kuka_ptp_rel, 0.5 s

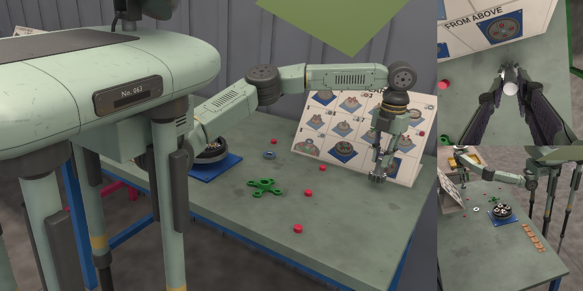R joints 6 108 92 63 73 96 -54, 723 -390 100, 0 1 -100, -27 -96 -1, 22. Torso joints 621. Base. Camera -328 -575 600, 72 54 -44, 60 -80 1

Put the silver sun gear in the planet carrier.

PTP_REL {A1 -18.55, A2 4.43, A3 -6.94, A4 21.60, A5 -5.43, A6 -0.06, A7 -6.63}
GRIP(9.3)
